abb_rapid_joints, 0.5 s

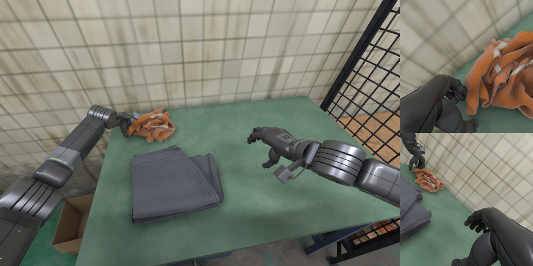R joints 11 74 -18 141 34 -55 50, 400 -245 982, 33 9 -94, 91 24 34, 70, tips 15 4 124, 21 89 125, 4 89 125, -13 90 122, -27 89 109. L joints 60 20 -48 49 33 -51 24, 710 227 846, 10 0 -100, -100 -1 -10, 46, tips 15 -17 124, 21 -77 125, 4 -77 126, -12 -78 121, -28 -79 109. Torso joints 309. Base. Head -9 43. Camera 88 -13 1404, 70 -11 -70, -15 -99 0
T_ROB_R: MoveAbsJ [11.3,73.6,-18.0,141.5,33.8,-55.2,49.8], vmax, fine, tool0;
T_ROB_R: g_MoveTo 69.8;
T_ROB_R: Set_thumb [15.1,4.5,124.3];
T_ROB_R: Set_index [21.1,89.1,125.5];
T_ROB_R: Set_middle [4.2,89.4,125.1];
T_ROB_R: Set_ring [-12.7,89.8,121.7];
T_ROB_R: Set_little [-27.4,89.3,109.2];
T_ROB_L: MoveAbsJ [60.4,19.9,-48.0,49.3,32.9,-50.9,23.8], vmax, fine, tool0;
T_ROB_L: g_MoveTo 45.6;
T_ROB_L: Set_thumb [15.2,-16.7,124.4];
T_ROB_L: Set_index [20.8,-77.2,125.1];
T_ROB_L: Set_middle [4.3,-77.3,125.5];
T_ROB_L: Set_ring [-12.4,-77.6,121.5];
T_ROB_L: Set_little [-27.9,-79.3,109.2];
Set_torso [309.4];
Set_base [0.0,0.0,0.0];
Set_head [-8.5,42.9];

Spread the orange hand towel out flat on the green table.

T_ROB_R: g_MoveTo 69.4;
T_ROB_R: Set_thumb [15.1,4.6,124.3];
T_ROB_R: Set_index [21.0,89.7,125.4];
T_ROB_R: Set_middle [4.2,89.6,125.1];
T_ROB_R: Set_ring [-12.6,90.0,121.7];
T_ROB_R: Set_little [-27.9,91.4,108.4];
T_ROB_L: MoveAbsJ [61.4,19.1,-47.8,47.0,34.4,-51.6,22.0], vmax, fine, tool0;
T_ROB_L: g_MoveTo 45.2;
T_ROB_L: Set_thumb [15.4,-16.6,124.4];
T_ROB_L: Set_index [20.8,-77.3,125.1];
T_ROB_L: Set_middle [4.2,-77.0,124.7];
T_ROB_L: Set_ring [-12.4,-77.7,121.5];
T_ROB_L: Set_little [-27.9,-78.7,109.3];
Set_head [-8.4,42.9];
